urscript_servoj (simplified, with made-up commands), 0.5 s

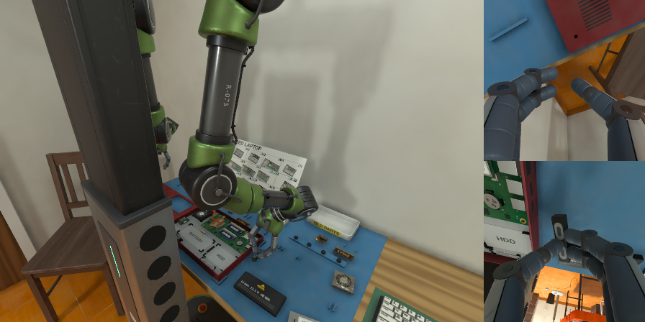R joints 17 -20 89 34 -110 64, 185 -193 59, -36 9 -93, 24 -95 -19, 2, tips 0 -10 145, 12 8 146, -12 9 146. L joints 51 2 81 -40 -91 -79, 265 561 107, 0 0 -100, -87 50 0, 15, tips 0 16 146, 12 -16 147, -12 -16 146. Torso joints 838. Base. Camera -275 -534 652, 67 61 -41, 67 -74 0
right: servoj([0.2981, -0.3547, 1.5506, 0.6021, -1.9271, 1.1150])
right: rq_move(252)
right: set_thumb([0.000, -0.010, 0.145])
right: set_index([0.012, 0.008, 0.146])
right: set_middle([-0.012, 0.009, 0.146])
left: servoj([0.8911, 0.0414, 1.4219, -0.6913, -1.5861, -1.3784])
left: rq_move(224)
left: set_thumb([0.000, 0.016, 0.146])
left: set_index([0.012, -0.016, 0.147])
left: set_middle([-0.012, -0.016, 0.146])
set_torso([0.838])
set_base([0.000, 0.000, 0.0000])

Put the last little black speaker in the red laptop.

right: servoj([-0.1604, -0.4745, 1.6579, 0.6414, -1.9277, 0.9227])
right: rq_move(255)
right: set_thumb([0.000, -0.004, 0.142])
right: set_index([0.012, 0.004, 0.144])
right: set_middle([-0.012, 0.006, 0.145])
left: rq_move(225)
left: set_thumb([0.000, 0.017, 0.145])
left: set_index([0.012, -0.015, 0.147])
